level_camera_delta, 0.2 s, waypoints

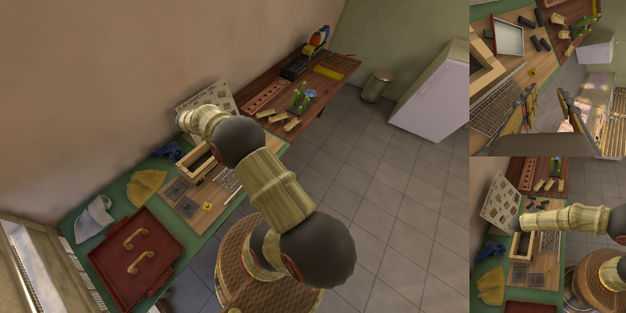R 0 699 608, 68 68 28, 65 -74 20, 41. Base. Camera 939, 0 82 58, 100 0 0

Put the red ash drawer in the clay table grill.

R492505512507514512500 B500500500
